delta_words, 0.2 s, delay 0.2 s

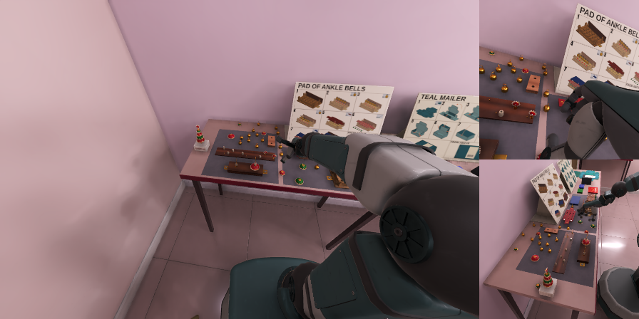R 199 485 500, -29 93 21, 53 -3 85, 27, tips 16 18 107, 17 76 108, 6 44 74. Base. Camera 579, 0 71 70, 100 0 0

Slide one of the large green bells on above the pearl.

R right 97 down 42 away 4 tipnear 2 cw 11 open 1t500500500i500500500m500500500
